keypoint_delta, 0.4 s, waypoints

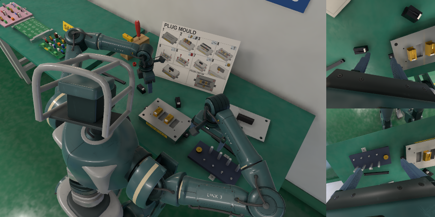R 180 760 445, 0 100 0, -77 0 63, 110. L -58 839 793, 3 100 -1, 32 -1 -95, 58. Base. Camera 944, 2 79 61, 100 -2 0

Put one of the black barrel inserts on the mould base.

R500500500 L461515557521500515475499491
